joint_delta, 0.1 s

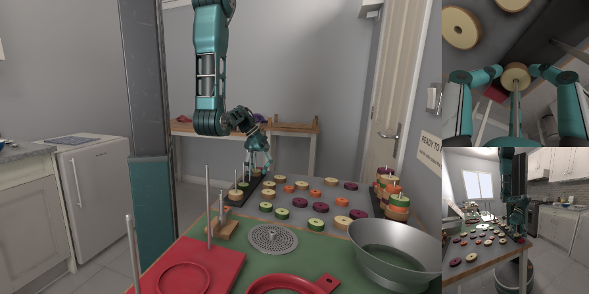R joints -58 -13 108 -39 -87 -101, 264 162 891, 0 0 -100, -93 38 0, 47, tips 0 -32 152, 28 16 152, -27 16 152. Torso joints 840. Base. Camera -15 -737 1231, 14 96 -25, 99 -15 -2

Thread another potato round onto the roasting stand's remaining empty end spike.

R501499502501499498502t500498500i501500500m499501500 B500500500
